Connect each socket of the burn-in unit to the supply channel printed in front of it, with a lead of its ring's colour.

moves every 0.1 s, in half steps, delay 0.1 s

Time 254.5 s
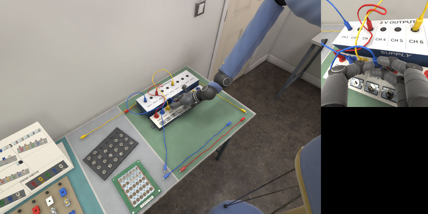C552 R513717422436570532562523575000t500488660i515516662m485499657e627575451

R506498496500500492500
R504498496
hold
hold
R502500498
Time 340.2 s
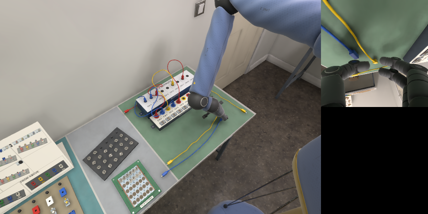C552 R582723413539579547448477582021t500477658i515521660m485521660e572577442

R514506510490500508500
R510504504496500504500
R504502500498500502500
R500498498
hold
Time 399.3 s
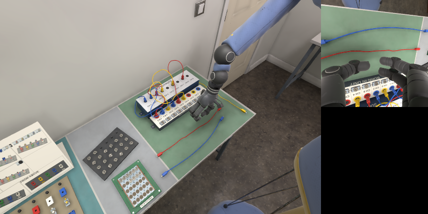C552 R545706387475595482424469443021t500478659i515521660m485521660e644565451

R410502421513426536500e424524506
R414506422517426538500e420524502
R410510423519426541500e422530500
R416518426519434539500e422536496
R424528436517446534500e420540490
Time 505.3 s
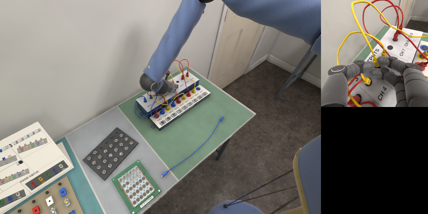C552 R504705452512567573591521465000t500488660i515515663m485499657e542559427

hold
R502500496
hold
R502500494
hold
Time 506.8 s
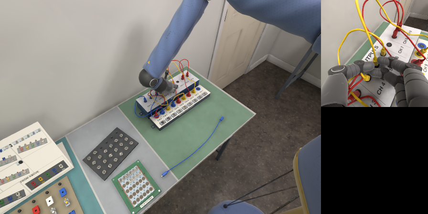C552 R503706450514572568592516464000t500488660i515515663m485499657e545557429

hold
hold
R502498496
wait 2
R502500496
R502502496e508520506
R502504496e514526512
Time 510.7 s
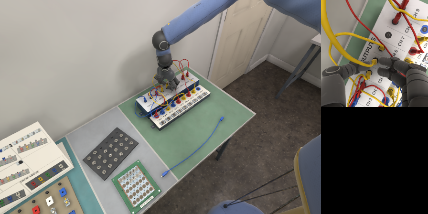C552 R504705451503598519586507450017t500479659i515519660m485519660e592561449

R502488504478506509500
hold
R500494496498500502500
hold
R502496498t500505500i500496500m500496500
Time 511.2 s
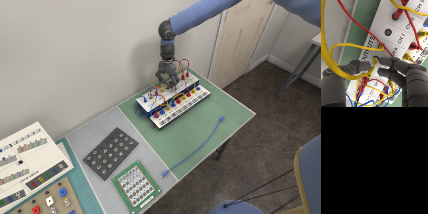C552 R504703452497600502584504446017t500480659i515519660m485519660e601562451

R500496502i500495500m500495500
R500496504498500500500t500505500i500495500m500495500
Rt500504500i500495500m500495500
R500498500t500504500i500495500m500495500
Ri500495500m500495500
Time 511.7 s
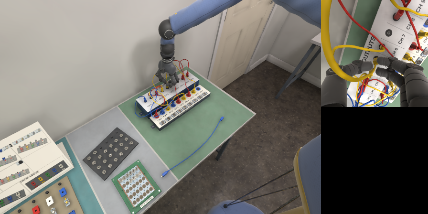C552 R504702453497600501584503446006t500485659i515514660m485513660e601562451

Rt500504500i500495500m500495500
Rt500504500i500496500
R502498496t500502498i500498499m500498499
Rt500508494i500493496m500493496
R502498498t500514490i500488493m500487493
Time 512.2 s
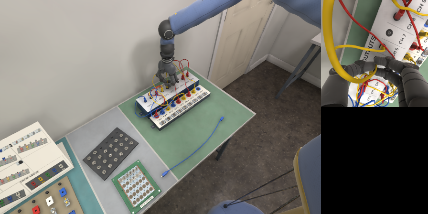C552 R503703453497600501584503446000t500491659i515507660m485507660e601562451

R502498498t500518487i500485490m500484490
R502500498t500516489i500487492m500486492
R502504498i500487493m500487492
R502506498t500515490
R502510496i500487493m500487492
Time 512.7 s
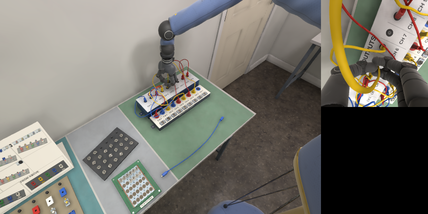C552 R503704453497600501584503446000t500495655i515503657m485503658e600562451

R502514496
R504520496
R506526496
R506528496t500514492
R508524494m500487493
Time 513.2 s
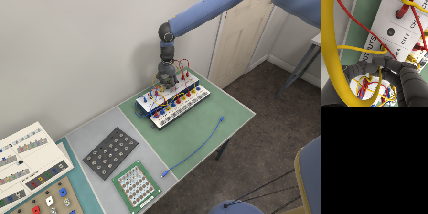C552 R503706453496600501584504446000t500496653i515502657m485503657e599563450

R510524494
hold
hold
hold
R508516494t500512494i500491495m500490495
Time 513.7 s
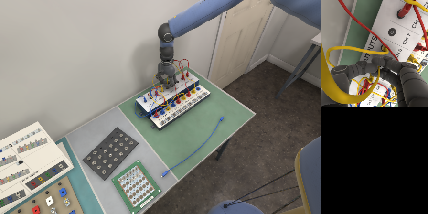C552 R503707453497600501584503446000t500496653i515502656m485502656e598563450

R506508494t500500501i500502500m500501499
R504502496t500487505i500514503m500514503
R504496496t500482506i500517504m500516503e494496500
R502494496t500480507i500516504m500516504
R502492496t500487504i500513504m500511502
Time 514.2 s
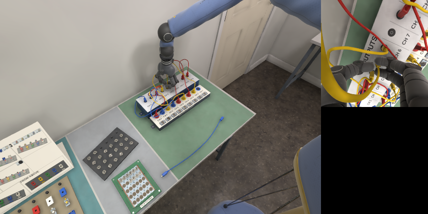C552 R503706453497600501584503446007t500483657i515512657m485514659e598563450

R506488492t500496501i500512504m500505501
R508484492t500501499
R508482494i500501500
R508482494504500498500i500497499
R504490492518496493500
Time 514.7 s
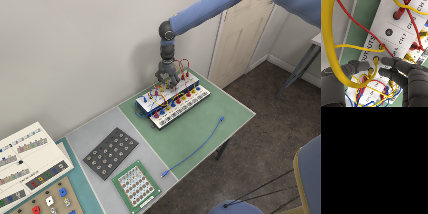C552 R504703452497600501584503446023t500477658i515524661m485521660e601562451

R502498488530494489500
R498502486538492487500
R500502488540492487500
R500500488540492487500
R502502488540492485500e401506471
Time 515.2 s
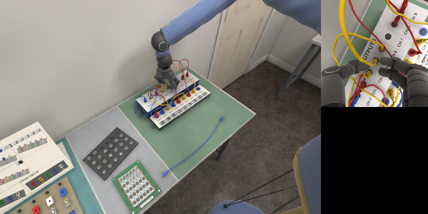C552 R504703451506595530588510453021t500477658i515521660m485521660e589561448

R502502488540492485500e393510463
R500498488538494487500e397510461
R498482484524496491500
R495462478
R499448474
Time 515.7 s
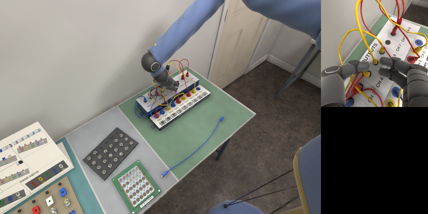C552 R504701448512582556591513462021t500477658i515521660m485521660e567562441

R499444472502500500500
R497462480
hold
hold
hold
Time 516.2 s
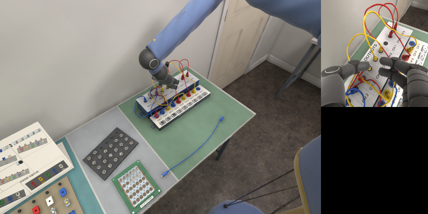C552 R503693444512582556592513462021t500477658i515521660m485521660e566558440

hold
hold
hold
R504496496
hold
hold
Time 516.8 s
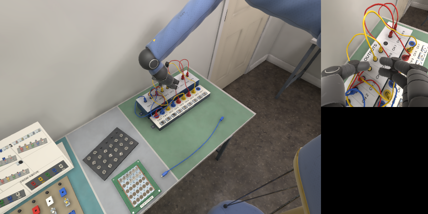C552 R503693444512582556591513462021t500477658i515521660m485521660e566558440

hold
R501474482e496488496
R505452464500496496500e486464492
R520448443495478480500e472444485
R538460429489458462500e461438477
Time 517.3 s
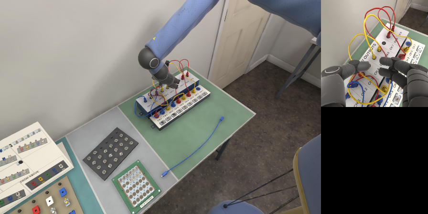C552 R504687439512582556593510465021t500477658i515521660m485521660e565554440

R552476422485442450500e461448475
R562484420482436444500e461462475
R568490420480434443500e461474475
R570496418478432443500e463482477
R572498418474432443500e467490479
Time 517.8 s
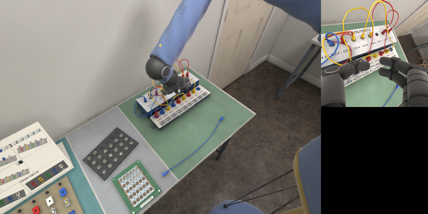C552 R519682418520582553590464523021t500477658i515521660m485521660e554540433

R572500418472432443500e455482467
R574504420472432445500e449476463
R576506422470432447500e457496467
R576512428468432447500
R578520434466434447500
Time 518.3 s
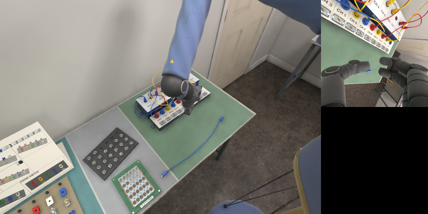C552 R540684396529583549529444578021t500477658i515521660m485521660e542535424

R578528442465434449500
R579542452465434451500
R583564472469444459500e504576514
R584582492475458469500e527596529
R576590514485476482500e543596537
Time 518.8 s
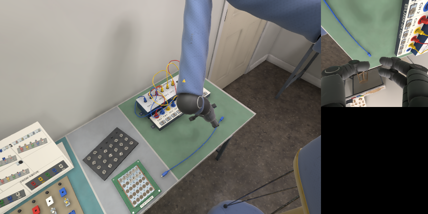C552 R561697385537582544459473587021t500477658i515521660m485521660e536549422

R565588526e555592538
R553576528e563578540
R541562525e551554531
R529546519e533530519
R520532511
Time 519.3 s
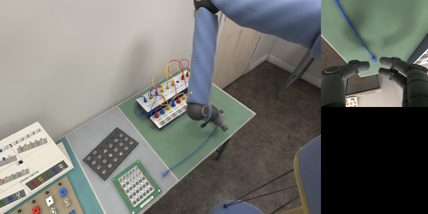C552 R576719392539581543451478585021t500477658i515521660m485521660e547572429

R512514506
hold
hold
hold
hold
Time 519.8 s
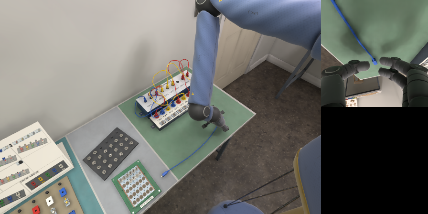C552 R578722394539582543452478585021t500477658i515521660m485521660e549575430

hold
R498498496
hold
hold
hold
R504498500
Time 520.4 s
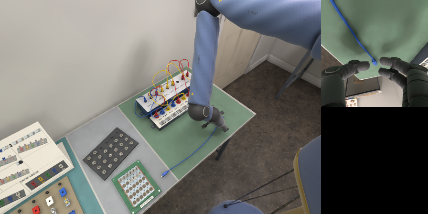C552 R578722394539582543452478585021t500477658i515521660m485521660e549575430

R506502502
R506504502
R508502502
R508502502498500500500
R508502502
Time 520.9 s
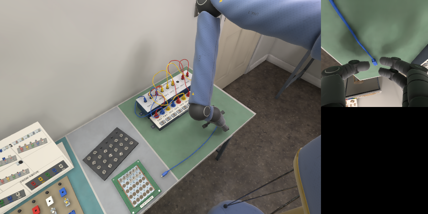C552 R579724395539582543452478585021t500477658i515521660m485521660e550575431

R508502504
R508502504
R508502504
R506504502
R506504502
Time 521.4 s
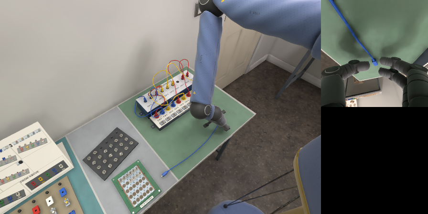C552 R581725396539582542452479585021t500477658i515521660m485521660e552576432

R508502502
R508502502
R508502502500498500500e518504511
R508502504
R508504504
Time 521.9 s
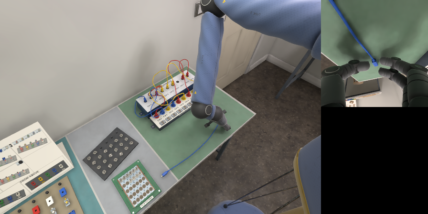C552 R583727397538582542451479585021t500477658i515521660m485521660e554577433

R506504502
R506502502
R508502502e520508509
R508504504e530514513
R508504504e532512515
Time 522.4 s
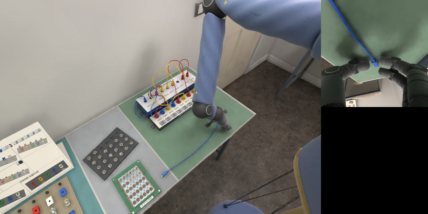C552 R584728399538582543451479585021t500477658i515521660m485521660e557578434

R508502504e532510515
R508502504e528512511
R508502504e520508507
R500496496e502496502
hold
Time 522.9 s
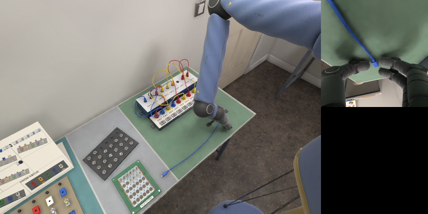C552 R586729400538582543451479585021t500477658i515520659m485521660e563581437

hold
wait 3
R502496498t500499500
R504496500t500503499i500497499m500497499
R504496500t500508496i500493497m500493497
Rt500502500i500499500m500498500
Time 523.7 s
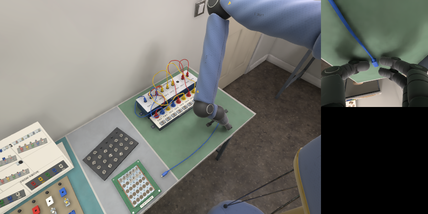C552 R586729400538582543451479585021t500477658i515520660m485521660e562581437

Rt500505498i500496498m500495498
Rt500498502i500501501m500500501
Rt500501502i500498502m500497501
Rt500502502i500497502m500497502
Rt500504501m500496501
Rt500504500i500495500m500495500
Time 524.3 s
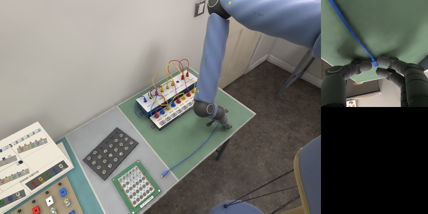C552 R586729400538582543451479585009t500483658i515515660m485514660e562581437

Rt500504500i500495500m500495500
Rt500499500i500499500m500495500
Rt500503498i500496498m500498499
Rt500510493i500490494m500493495
Rt500518488i500484491m500488491
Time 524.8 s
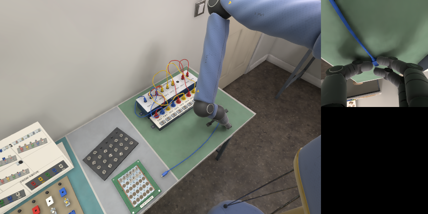C552 R586729400538582543451479585003t500485659i515514660m485508660e563580437

Rt500519487i500482490m500488492
Rt500520487i500480489m500491495
Ri500478488m500493497
hold
Rt500520486i500477487m500493496
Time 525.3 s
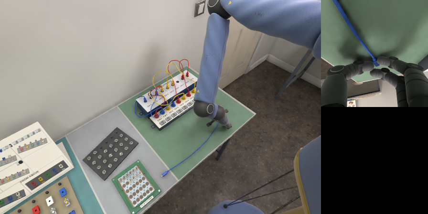C552 R586729400538582543451479585000t500488659i515516661m485500655e562581437

hold
R502494498
R502470498
R500442500502502502500t500519487i500477487m500493496
R500416506504508514500t500516490i500479490m500496498
R498404514507514526500t500514491i500481491m500498499
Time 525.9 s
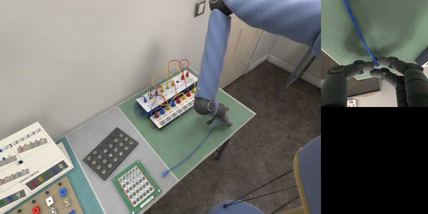C552 R586723400538582543451478585000t500488659i515516662m485500655e565577439

R499424520509518536500t500516489i500479489m500496497e615442547
R499452524509522542500t500518487i500478487m500494496e621456538
R497466526507522542500t500520484i500476485m500492494e631468534
R495474524505518536500t500520485e637484528
R495482520503516530500t500521484i500475485m500492494e637496520
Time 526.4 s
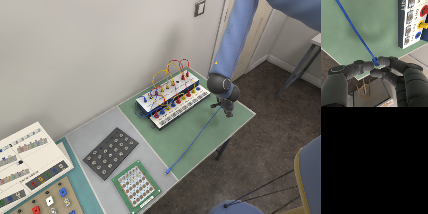C552 R584705407517589543477461589000t500488660i515516662m485499656e595562450

R497486518503514526500t500521485e642508512
R497488518501514526500e656510505
R499488520501514526500e668514497
R497490518499512526500
R499490518499512524500
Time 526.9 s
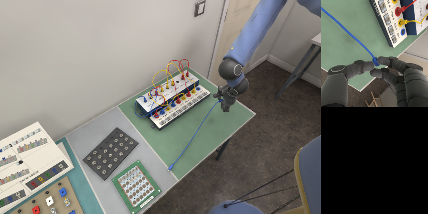C552 R582702413500590543501457590000t500488660i515516662m485499656e631563452

R497492518499512524500e667516467
R495492518497512524500e659506461
R495490520497512524500e651500456
R497486524497512526500e649490448
R499486518497508522500e613484459
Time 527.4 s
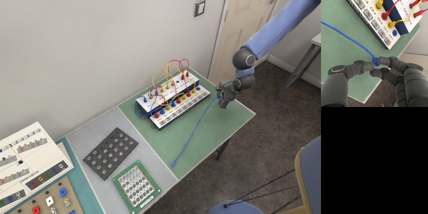C552 R581701419487590541520462590000t500488660i515516662m485499656e667566446

R500494508498504512500e567496472
R498494502498502506500e541498481
R496496500498502504500t500519487i500476486m500493496e526496489
R498500500498502504500t500520486i500475485m500492495e526500489
R498496502500500506500t500516489i500478488m500495497e528494485
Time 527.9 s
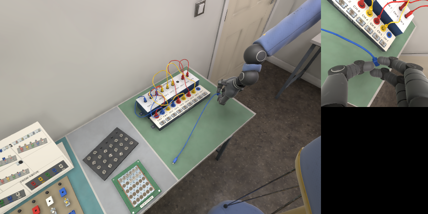C552 R580700422479589541529466589000t500488660i515516662m485499656e681564440

R500496502500500506500t500513491i500480489m500498498e526492485
R502496500498502504500t500511493i500482491m500499499e516490492
R502496500498502504500t500510493i500483491m500500499e510484496
R500496502498502504500e508482498
R498496502500502504500e504484498
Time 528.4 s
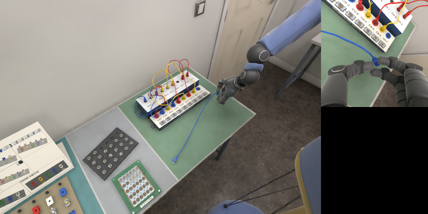C552 R580700423476589540532468589000t500488660i515516662m485500657e684561439

R500496502500502504500e502480500
R500496502498502504500e498476502
R500498502498502504500e498480504
R500494502500502504500e494476502
R502494506500502504500e486466506
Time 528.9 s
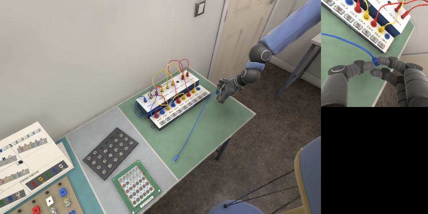C552 R580699425474588539535471589000t500488660i515516662m485500656e683556439

R502494506500502504500e482468509
R500496504500502504500e476468509
R498496502500502504500e474472509
R498498500498502504500e472472509
R496498498498502504500e472472509
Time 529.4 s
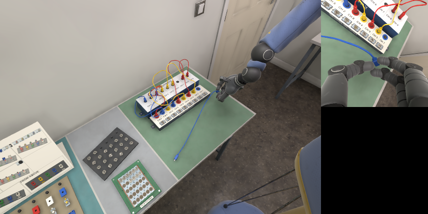C552 R580699426472587540537472588000t500488660i515516662m485500656e677548442

R498498498498502504500e476478507
R500498500500502504500e480476507
R502496504500502504500e480476505
R502496504500502504500e480476505
R500496502500502504500e480480505
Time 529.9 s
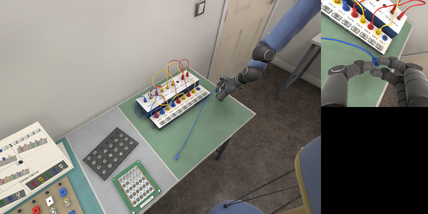C552 R579699427469587539540475588000t500488660i515516662m485500656e670541444

R500496500498502506500e478484503
R498498500e478484505
R500498500498502504500e476484505
R500498502500502504500e482486505
R500496502500502504500e488490502
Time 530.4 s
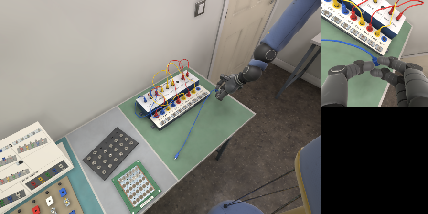C552 R579699428467586538543478588000t500488660i515516662m485500656e664536445

R500494502498502504500e488488500
R502496502498502504500e486486502
R500498500500502504500e484490504
R500496502500502506500e482492503
R498498512494508514500e484484502
